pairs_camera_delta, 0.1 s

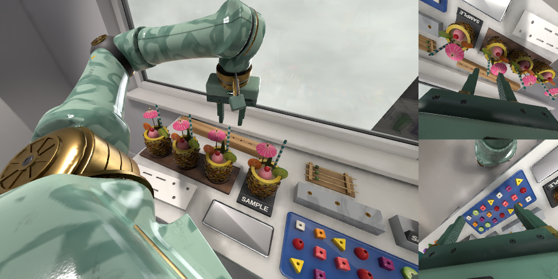R 352 244 203, 0 73 68, -62 -53 57, 110. L 59 -55 437, 7 58 81, -97 -16 19, 40. Base. Head 52 42. Camera 569, 0 -74 -67

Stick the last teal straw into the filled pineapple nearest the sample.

R: position x=+0 y=+0 z=+0 | L: position x=-4 y=+19 z=-24 rotation rx=-0.3 ry=-0.2 rz=+0.1 | base forward=+0 left=+0 turn_left=+0.0 | head pan=-0.1 tilt=+0.0
